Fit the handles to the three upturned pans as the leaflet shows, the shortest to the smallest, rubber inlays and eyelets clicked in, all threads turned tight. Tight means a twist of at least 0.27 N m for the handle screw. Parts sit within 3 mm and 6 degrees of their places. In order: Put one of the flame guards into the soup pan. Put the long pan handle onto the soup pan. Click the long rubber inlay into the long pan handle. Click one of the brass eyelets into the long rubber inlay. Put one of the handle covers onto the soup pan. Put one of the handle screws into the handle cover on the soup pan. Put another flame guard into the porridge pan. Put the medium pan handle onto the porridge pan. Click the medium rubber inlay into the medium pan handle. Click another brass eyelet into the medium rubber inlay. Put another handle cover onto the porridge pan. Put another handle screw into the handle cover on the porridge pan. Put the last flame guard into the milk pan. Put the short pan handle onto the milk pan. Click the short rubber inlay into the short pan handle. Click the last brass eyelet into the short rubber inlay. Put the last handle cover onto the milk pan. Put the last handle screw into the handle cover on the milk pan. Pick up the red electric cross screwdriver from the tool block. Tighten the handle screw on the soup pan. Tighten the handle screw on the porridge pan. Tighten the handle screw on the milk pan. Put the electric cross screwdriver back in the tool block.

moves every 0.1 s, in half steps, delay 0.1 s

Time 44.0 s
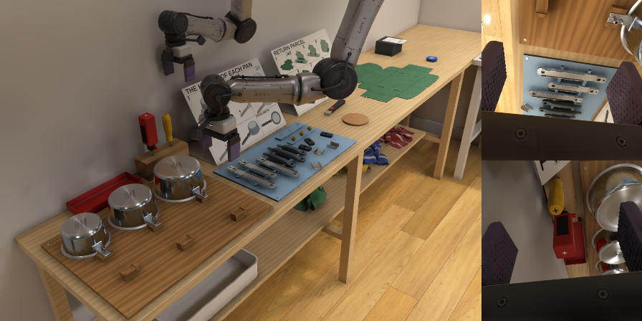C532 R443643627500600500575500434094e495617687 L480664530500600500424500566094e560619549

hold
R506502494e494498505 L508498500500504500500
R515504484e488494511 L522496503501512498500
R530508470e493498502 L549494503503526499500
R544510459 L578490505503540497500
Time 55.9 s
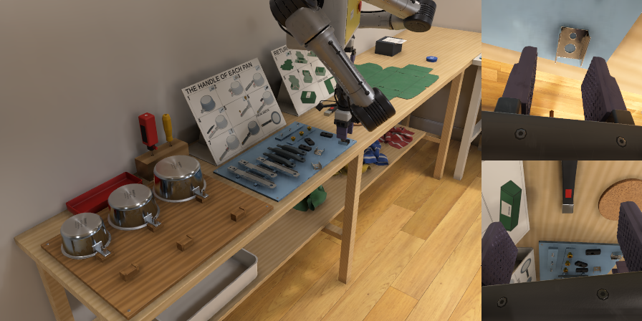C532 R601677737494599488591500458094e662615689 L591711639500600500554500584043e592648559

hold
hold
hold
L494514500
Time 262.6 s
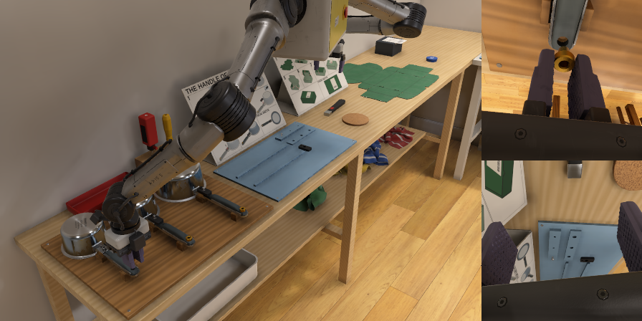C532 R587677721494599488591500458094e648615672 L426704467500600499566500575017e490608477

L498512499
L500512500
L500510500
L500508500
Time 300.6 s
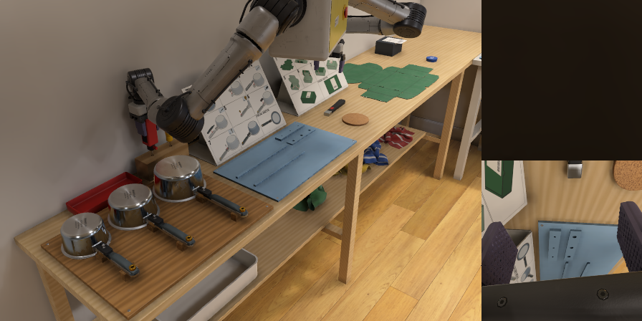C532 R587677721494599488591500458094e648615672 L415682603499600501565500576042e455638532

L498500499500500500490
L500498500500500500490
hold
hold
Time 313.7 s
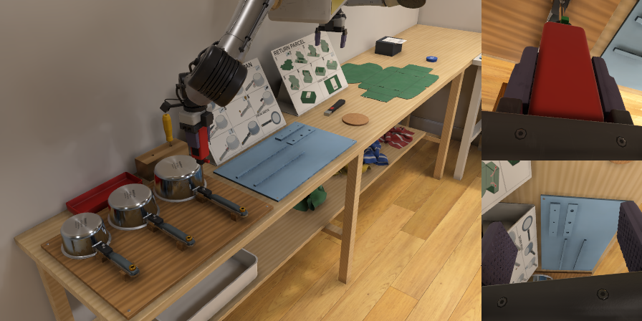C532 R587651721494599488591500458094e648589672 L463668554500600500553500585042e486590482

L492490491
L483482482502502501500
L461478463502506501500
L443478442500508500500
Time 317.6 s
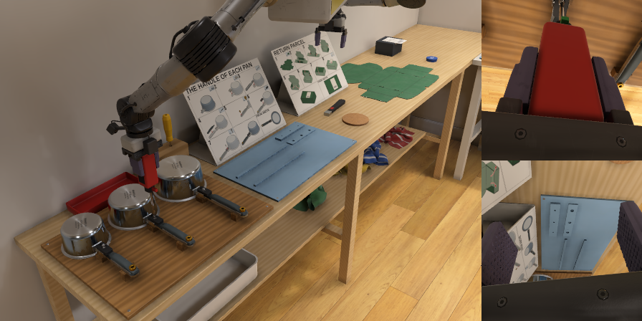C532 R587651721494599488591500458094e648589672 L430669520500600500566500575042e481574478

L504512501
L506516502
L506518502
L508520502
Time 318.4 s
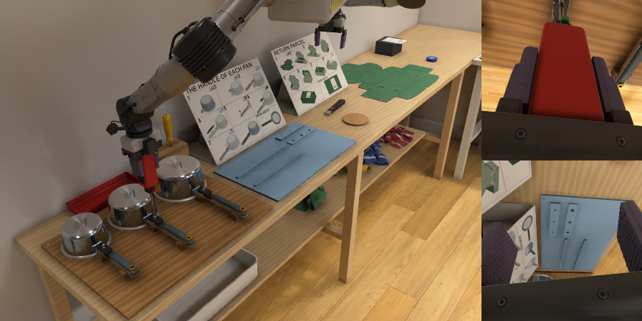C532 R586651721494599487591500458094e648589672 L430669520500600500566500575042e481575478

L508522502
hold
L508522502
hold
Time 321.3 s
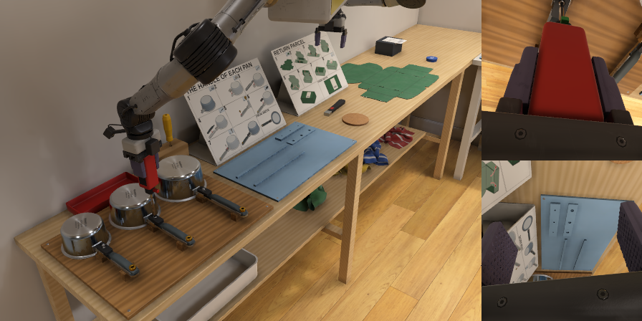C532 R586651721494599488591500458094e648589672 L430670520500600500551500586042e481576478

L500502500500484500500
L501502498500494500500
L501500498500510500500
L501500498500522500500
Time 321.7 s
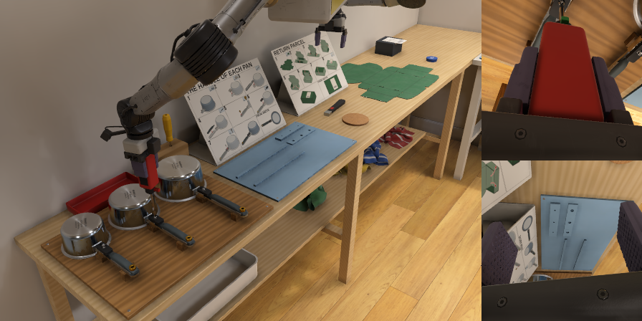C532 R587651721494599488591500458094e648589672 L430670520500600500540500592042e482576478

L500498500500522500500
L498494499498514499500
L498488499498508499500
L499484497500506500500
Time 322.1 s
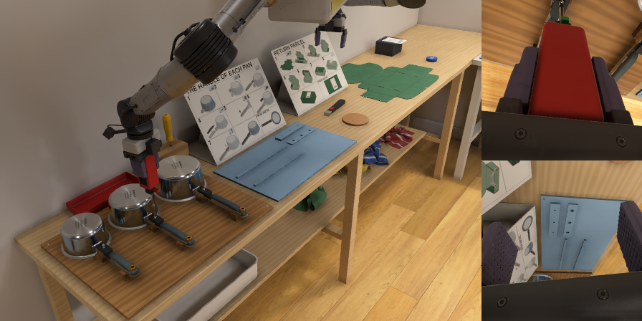C532 R587651721494599488591500458094e648589672 L430670520500600500552500585042e481575478

L500488500
hold
hold
L498498499
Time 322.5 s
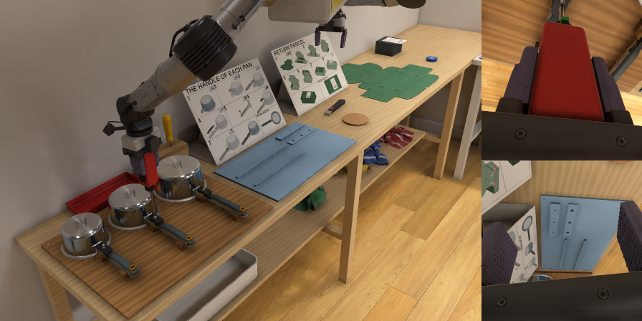C532 R587651721494599488591500458094e648589672 L430668520500600500554500584042e481573478

hold
hold
L490488491
L477478478500502500500
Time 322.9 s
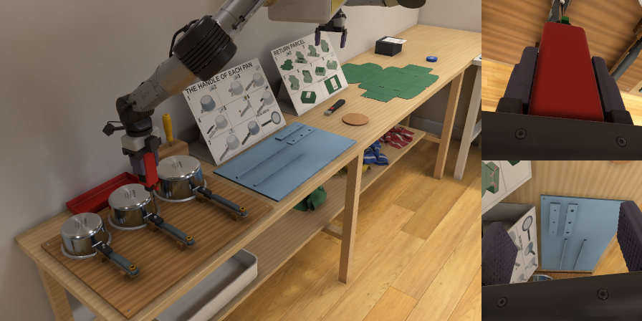C532 R587651721494599488591500458094e648589672 L430668520500600500554499584042e481573478

L454472454500506500500
L435476434500510500500
L424482422500512500500
L422488421499512502500
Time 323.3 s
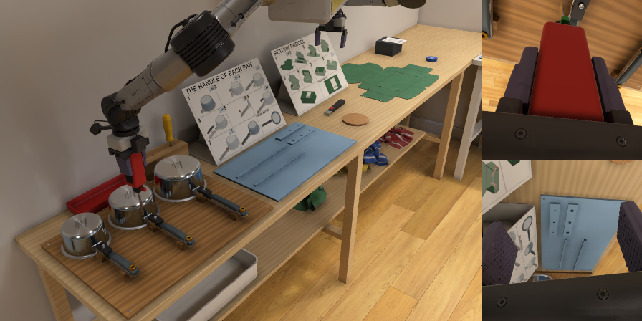C532 R587651721494599488591500458094e648589672 L421664511501600501557499582042e480571478

L425496424497510501500
L430502430497510501500
L444510445
L462516461500504500500
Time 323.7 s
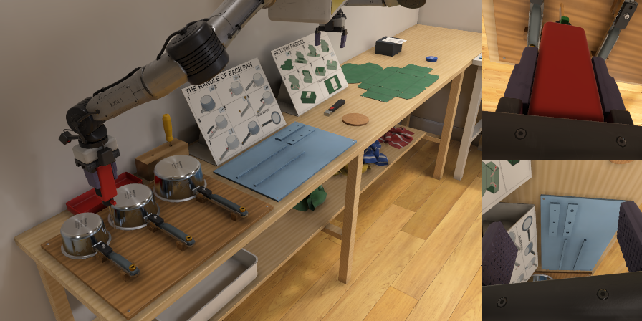C532 R587651721494599488591500458094e648589672 L406663495500600500564500577042e477578482

L479518479500504500500
L490514491
L497508497
hold
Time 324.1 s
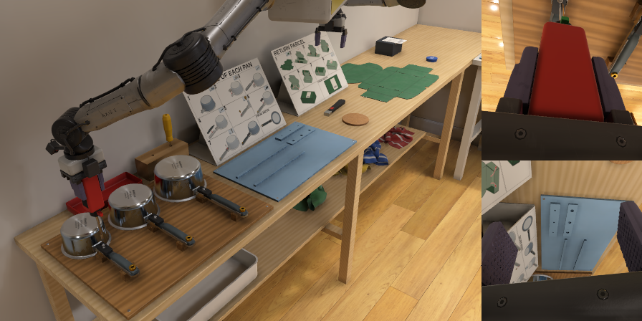C532 R587651721494599488591500458094e648589672 L400666489500600501566499575042e474584486

hold
hold
hold
L500502500
L500504500
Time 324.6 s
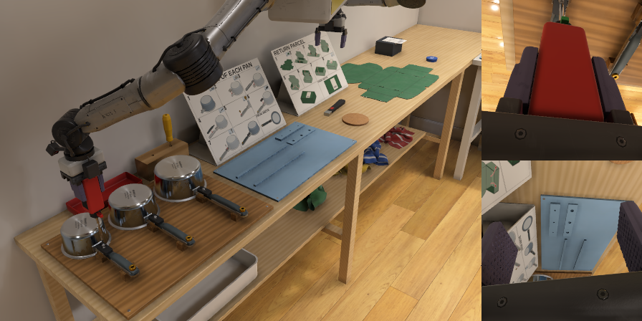C532 R587651721494599488591500458094e648589672 L400667489500600500566500575042e473584486

L500506500
L498504499
L498504499
L500502500
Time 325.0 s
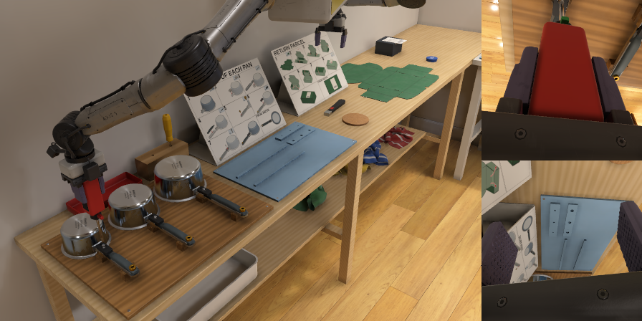C532 R587651721494599488591500458094e648589672 L400668489500600500566500575042e473586487

L501502498
L501502498
hold
L500502500
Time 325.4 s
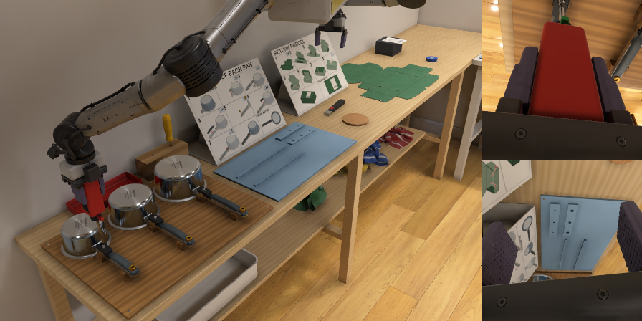C532 R587651721494599488591500458094e648589672 L400669489500600501566500575042e473586487

L500504500
L500498500
hold
hold
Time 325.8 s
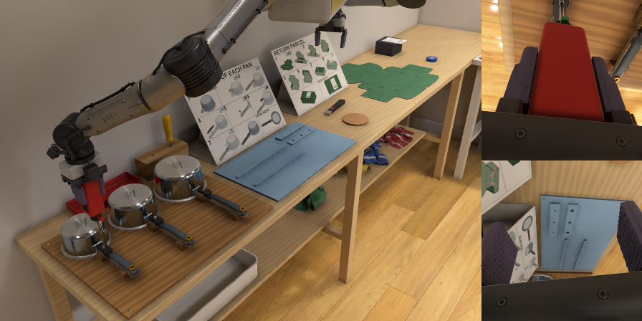C532 R587651721494599488591500458094e648589672 L400669489500600500566500575042e473586487

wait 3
L502502501
L502508501
L503512503
L505514504498500499500
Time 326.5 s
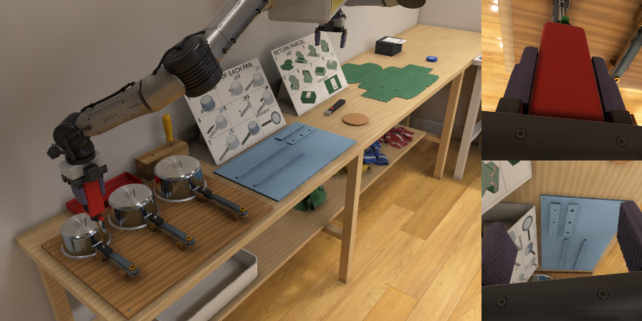C532 R586651721494599488591500458094e648589672 L400669489500600501566500575042e473586487

L507518504
L508520502
hold
L507522504
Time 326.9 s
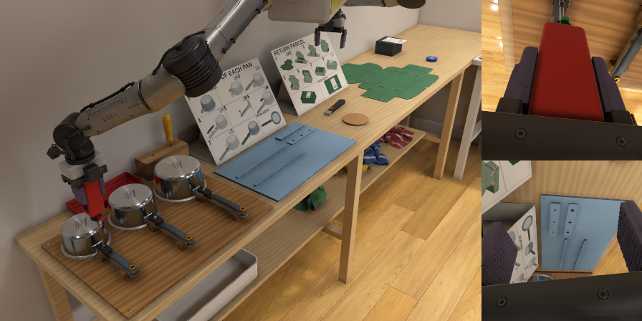C532 R586651721494599487591500458094e648589672 L400669489500600500566500575042e473586487

hold
hold
hold
L508522502
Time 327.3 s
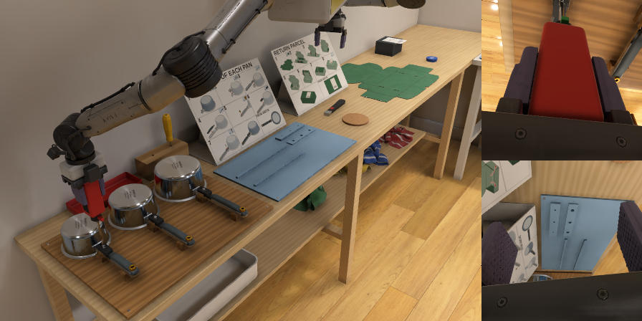C532 R586651721494599487591500458094e648589672 L400669489500600500566500575042e473586487

hold
hold
hold
hold
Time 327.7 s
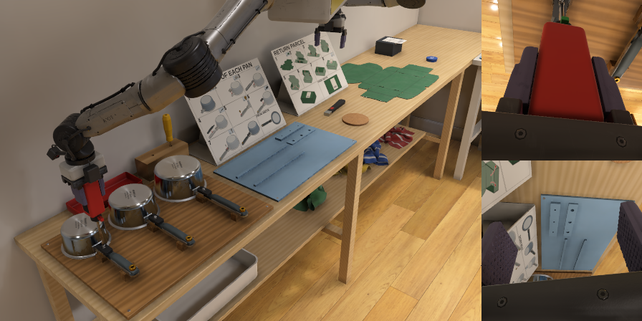C532 R586651721494599487591500458094e648589672 L400669489500600500566500575042e473586487

L507522504
hold
L507522504
hold
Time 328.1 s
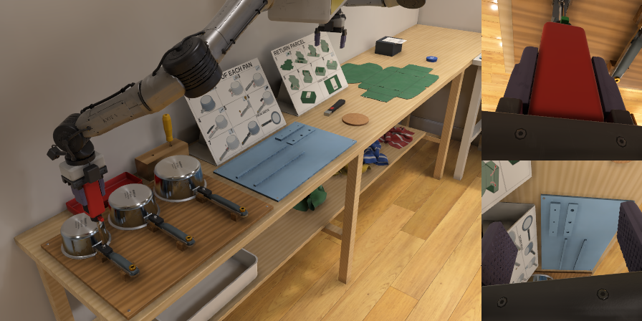C532 R586651721494599487591500458094e648589672 L400670489500600500566500575042e473587488

hold
L509522505
hold
L508522502
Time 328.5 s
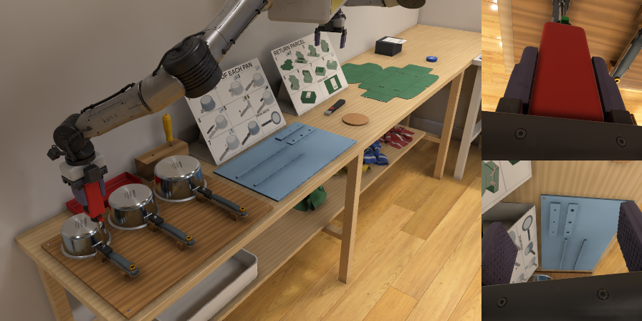C532 R586651721494599487591500458094e648589672 L400670489500600500566500575042e473587488

L508522502
hold
hold
hold
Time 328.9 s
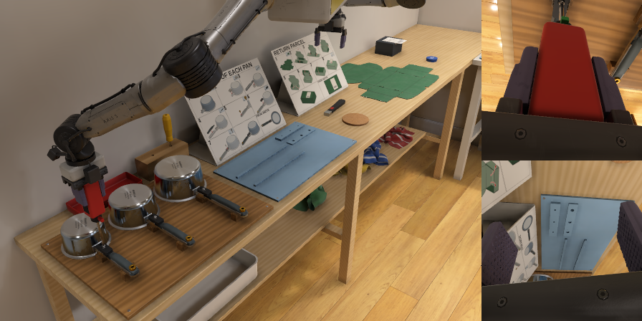C532 R586651721494599487591500458094e648589672 L400670489500600500566500575042e473587488

hold
hold
L507520504
hold
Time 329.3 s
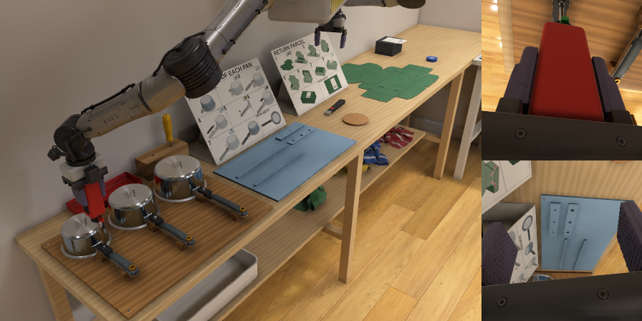C532 R586651721494599487591500458094e648589672 L400670489500600500565500576042e473587488

hold
hold
hold
hold
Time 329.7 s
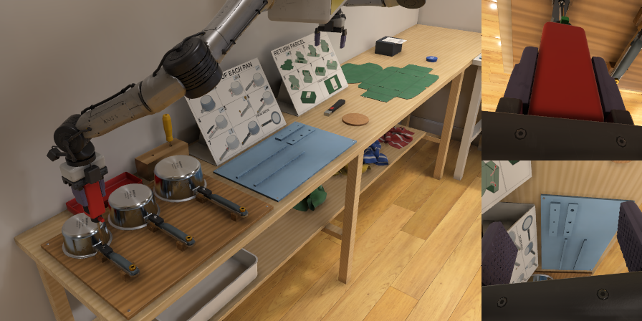C532 R586651721494599487591500458094e648589672 L400670489500600500564500577042e473587488

hold
hold
L505512504500496500500
L504506501500484500500
L502504501500476500500
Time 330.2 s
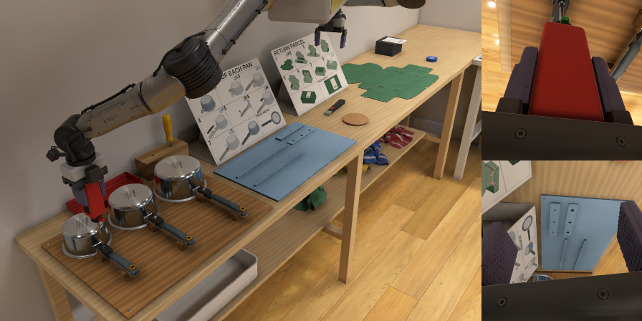C532 R586651721494599488591500458094e648589672 L400670489500600500560500580042e473587487

L500502500501470498500
L500500500501470498500
L500500500500472500500
L502500501500482500500
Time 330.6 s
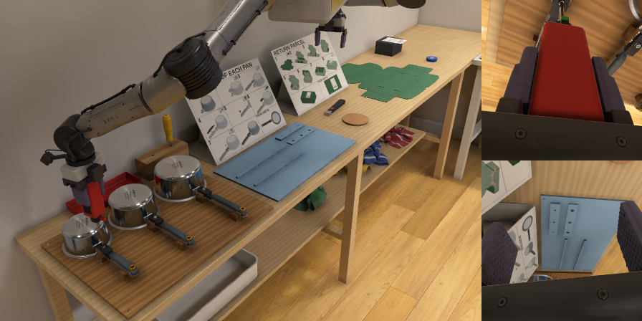C532 R587651721494599488591500458094e648589672 L400670489500600500542500591042e473587488

L500500500500494500500
L498500499500512500500
L498500499500522500500
L498498499500522500500
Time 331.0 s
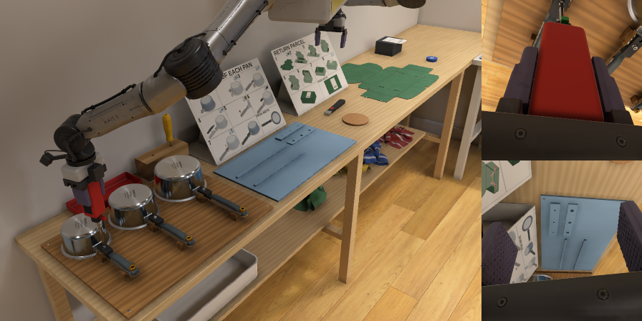C532 R587651721494599488591500458094e648589672 L400670489500600500545500589042e473587488

L500494500500514500500
L500488500500508500500
L498484499500506500500
L498488499
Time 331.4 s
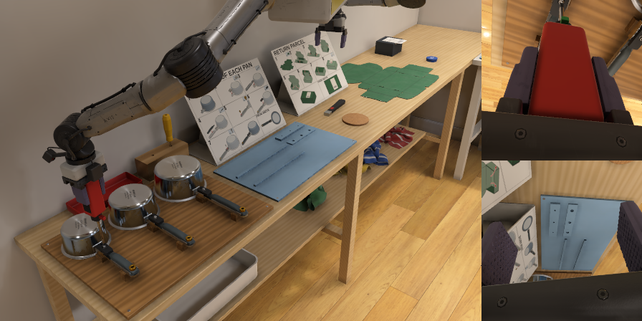C532 R587651721494599488591500458094e648589672 L400669489500600500553500585042e473587487

hold
hold
hold
L500484500
L500470506
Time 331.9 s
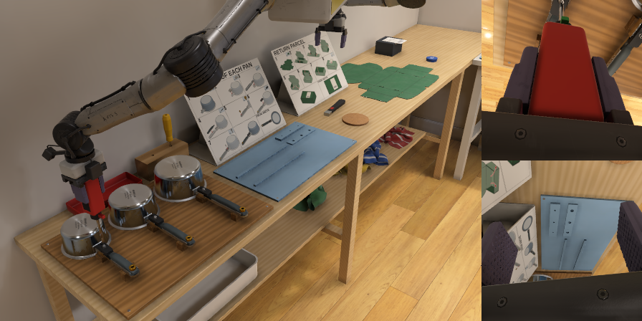C532 R587651721494599488591500458094e648589672 L400668489500600500554500584042e473586487

L503462532
L507468565500502500500
L512476590500504500500
L514484603500504500500
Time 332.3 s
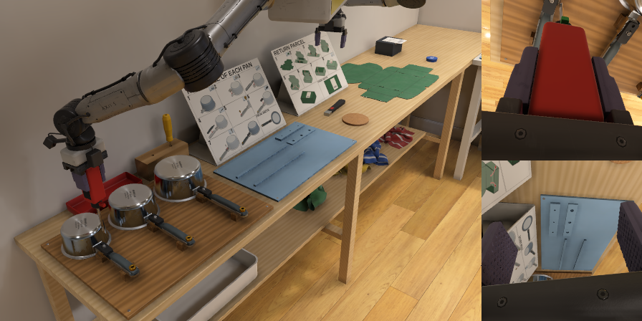C532 R587651721494599488591500458094e648589672 L401661499500600500555500584042e474581484

L514488609500504500500
L514492611502504501500
L514494609502504501500
L513494607
